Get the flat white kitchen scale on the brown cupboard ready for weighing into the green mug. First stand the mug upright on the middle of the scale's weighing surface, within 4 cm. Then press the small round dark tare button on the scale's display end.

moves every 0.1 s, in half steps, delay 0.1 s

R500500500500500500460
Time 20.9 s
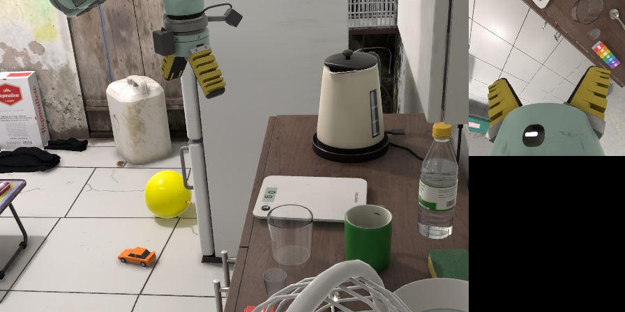C526 R475591507500600500560500420087e435545511

R511500496498500499460
R529502493497500497460
R556504487494500495500
R581506482490498494500e569516496
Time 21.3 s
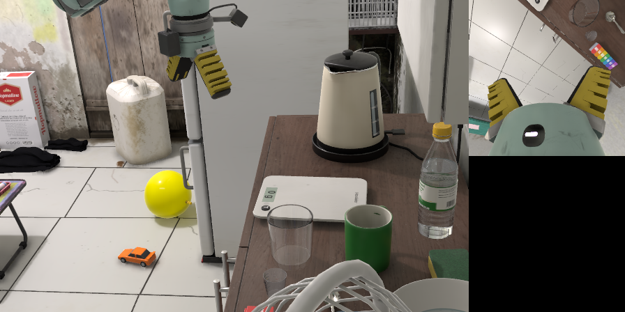C526 R478592506501600500560499420087e437545511

R599508479486498491460e582524502
R606508480486498491461
R607508476486500491500
R610506475486498488500e591518517
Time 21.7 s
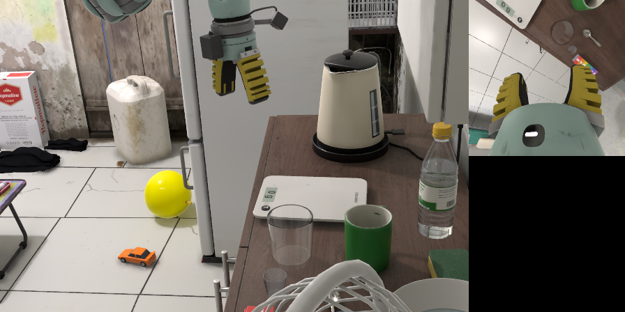C526 R497594501506600492561491421060e453548510

R609506477485498487500
R607508478486498488500
R607508476485500490500
R607506476486500488500
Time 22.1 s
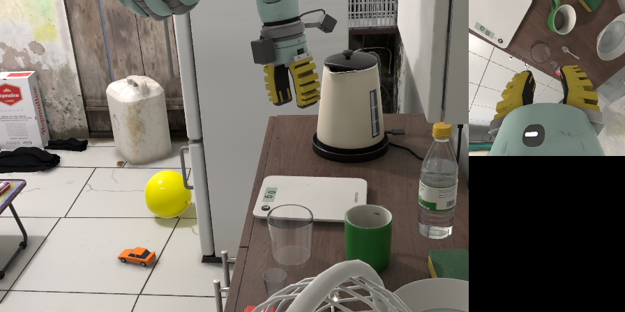C526 R519596496512598485560481423041e471551514

R588506483486500491500
R566502487488498492500
R536502491
R518500494495500496500
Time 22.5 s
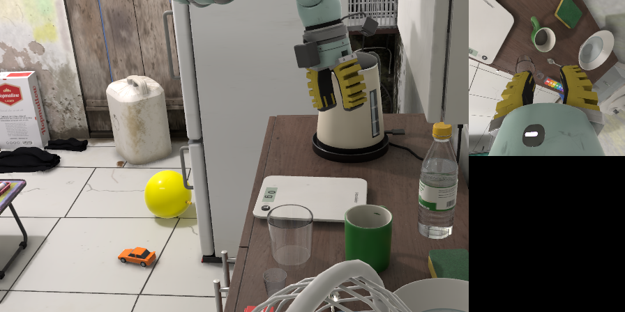C526 R535597493517596478560472425041e488550521

R503500497
hold
hold
R500502500
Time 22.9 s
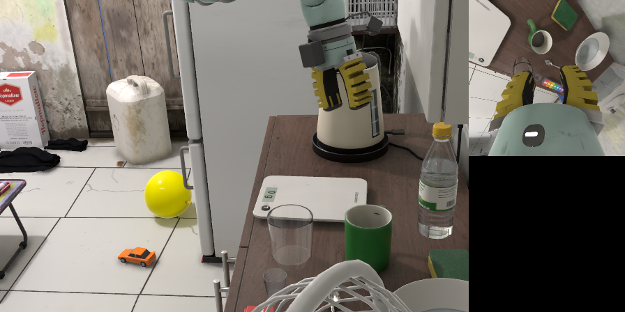C526 R536597492518596477559471425041e490550522

R500510500e500510500
R500522500e500522500
R500534500e501536498
R500544500e500544500
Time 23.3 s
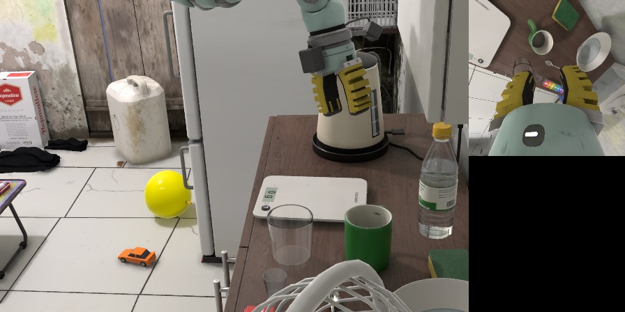C526 R536600492518596477559471425041e490552522

R500556500e500554500
R498560499e499556502
R500552497e500552500
R500548500e500548500
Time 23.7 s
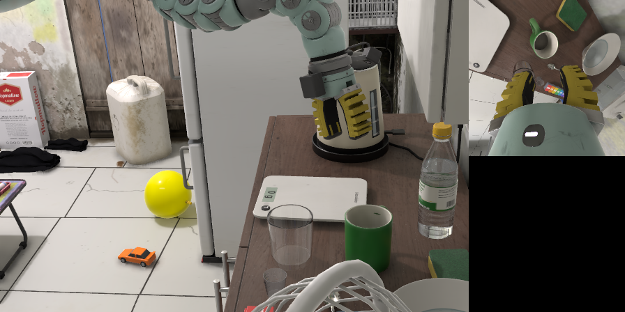C526 R536611492518596477559471425041e490562522

R500550500e500550500
R500548500e500550500
R500548500e500550500
R500548500e500550500
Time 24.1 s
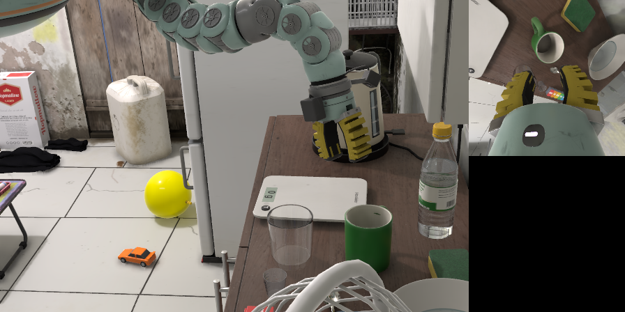C526 R536621492518596477559471425041e490572522

R500552500e500552500
R500548500e500550500
R500544500e501546498
R500536500e500542497
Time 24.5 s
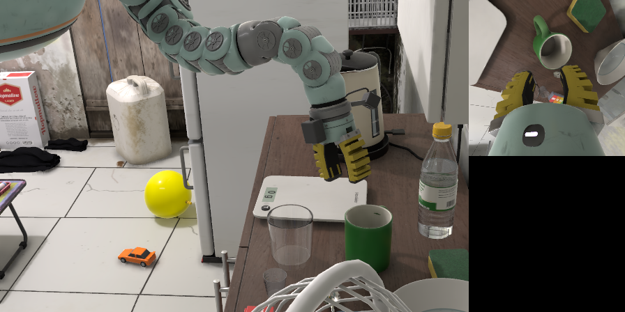C526 R536630492518596477559471425041e490582522

R500524500e501528498
Re501512498
R500502500
hold
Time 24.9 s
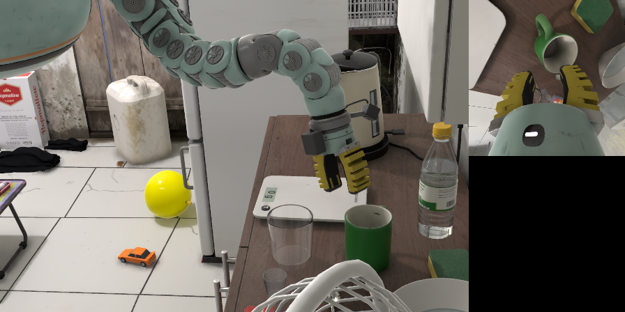C526 R536634492518596477559470425041e490588522

hold
hold
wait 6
R505512504500506500500
R510524506500512500500
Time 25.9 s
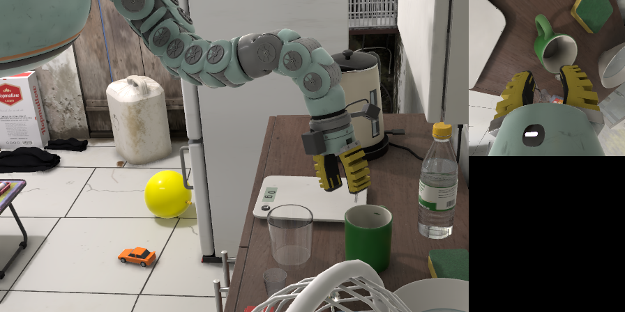C526 R536634492518596477559471425041e490587522

R515542507500512500500
R514554502500510500500
R508562496
R507560495500502500460
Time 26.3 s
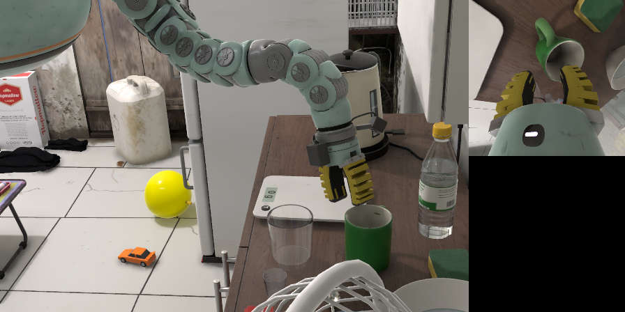C526 R538642493516596476553471421041e494590526

R504550493
R504538495
R501520496
hold
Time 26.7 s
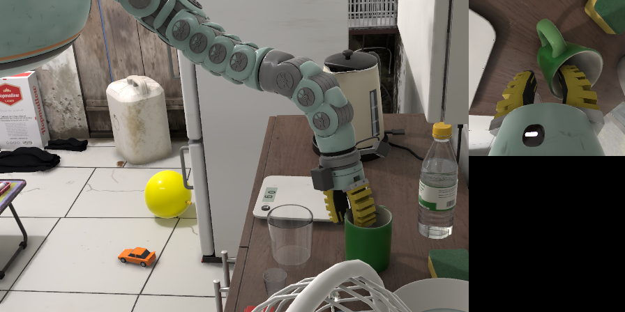C526 R540652492516596476553471420032e500591528

R503500500
hold
R502500501
hold
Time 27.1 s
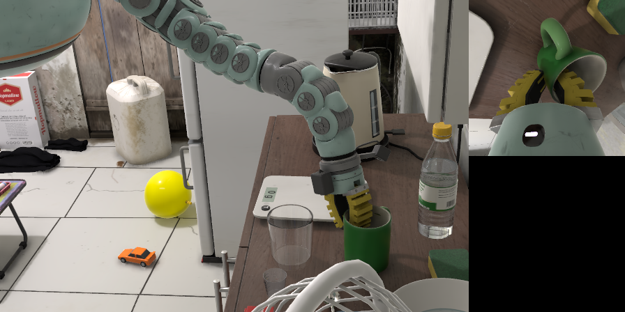C526 R540654492516596476553471420005e500591529

hold
hold
R498482499
R499464502
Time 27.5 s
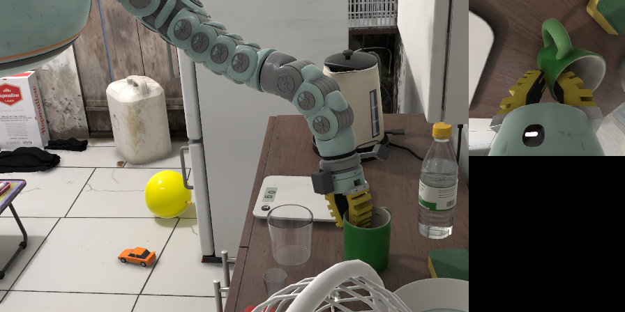C526 R540653492516596476553471420003e500591528

R498444512498496499500
R495440525498492499500
R488452542498486499500
R482476555500482500500
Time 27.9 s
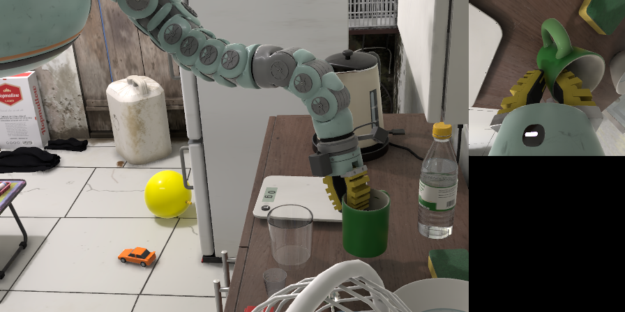C526 R539644494517596476555471422003e494591527

R479496568500478500500
R472504579502476501500e447514497
R470504588503472500500e448512500
R465506594502470501500e454512505
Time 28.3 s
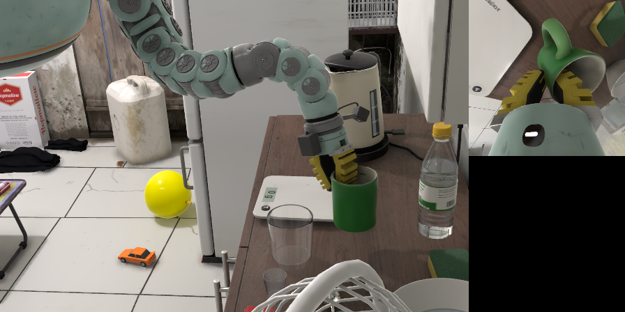C526 R534641507520595478565470430003e484594526

R464508598502470501500
R466506599502470501500
R467504595503470500500e472510518
R472504579502476501500e479504516
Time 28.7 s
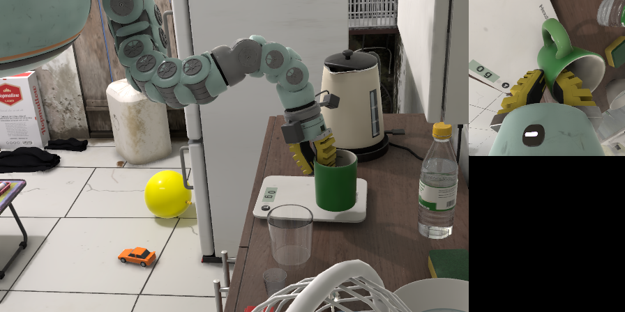C526 R527642526524596483578471445003e475596528

R479504558502482501500
R489500538500488500500
R495498522
hold
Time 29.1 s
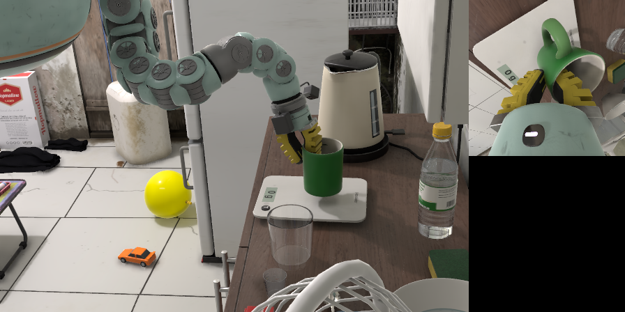C526 R523643539526596486585471456003e473597531

R500500503501498498500
hold
hold
hold
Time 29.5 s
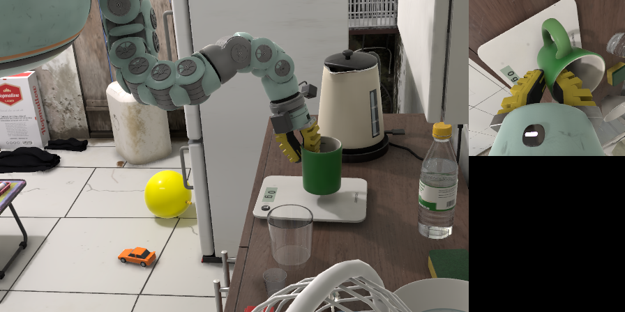C526 R523643540526596487586471457003e472597531

R500510500
R500524500498500499500
R500532500
R500530500498500499532
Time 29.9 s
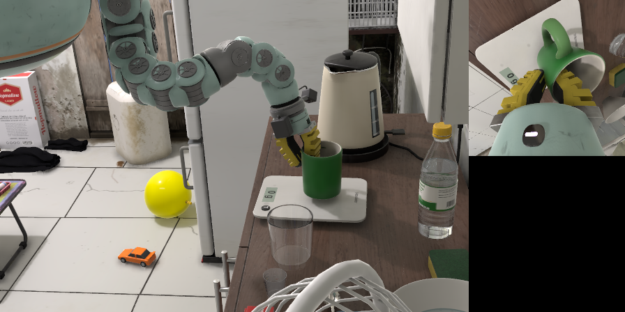C526 R523646540526596487586471457003e472598531

R502516501
R500506500
hold
hold
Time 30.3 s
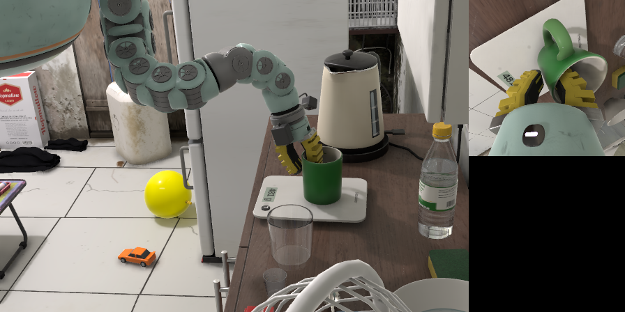C526 R523650540526596487586471457019e471600532

hold
hold
hold
hold
